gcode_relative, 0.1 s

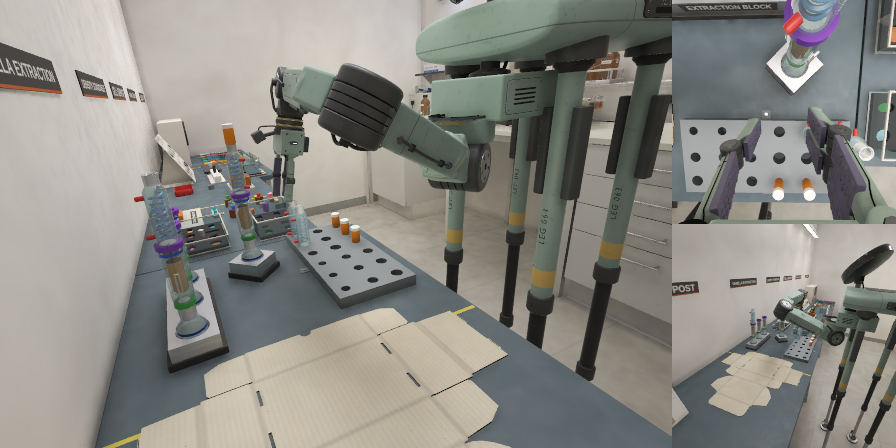R 563 -222 981, 21 0 -98, 1 -100 0, 50. Base. Camera 758 586 1200, -34 -87 -36, -91 40 -8

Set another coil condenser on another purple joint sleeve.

G91 G1 X-13.3 Y-14.9 Z-6.0 A0.4 B-0.1 C-0.1 S50.4
